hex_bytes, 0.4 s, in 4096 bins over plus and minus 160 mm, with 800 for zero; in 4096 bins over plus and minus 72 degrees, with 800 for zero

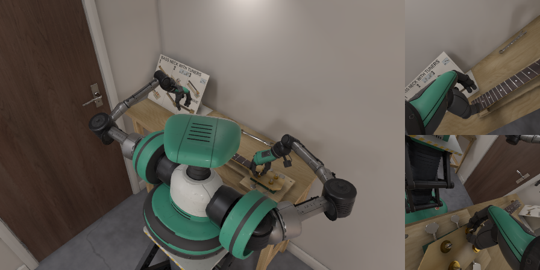R 261 968 848, 0 100 1, -99 0 12, 9, tips 13 35 124, 24 60 125, 6 59 125, -10 41 58, -21 40 53. L -101 810 1165, -1 100 -1, -68 -1 -73, 33, tips 15 -23 124, 23 -71 125, 6 -71 125, -10 -40 66, -21 -39 60. Base. Camera 1890, 0 65 76, 100 0 0

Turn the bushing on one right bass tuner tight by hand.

8178117F37FD80EC5CFFF8148038048008008008008008007F981F7E87FC80B7E9800800800800800800A73800800800800800800800800800800800800800800800800800800
